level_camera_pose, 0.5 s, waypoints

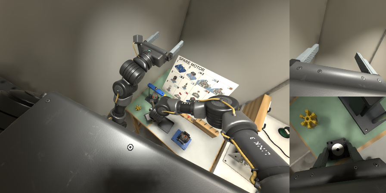R 41 754 304, -14 94 31, 91 0 41, 56. L 96 249 434, 68 -20 70, 71 -7 -70, 110. Base. Camera 771, 0 85 53, 100 0 0
R510688326486594531591500541056 L524562359568480570571493430110 B500500500

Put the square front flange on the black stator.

R512683325492594533597500523046
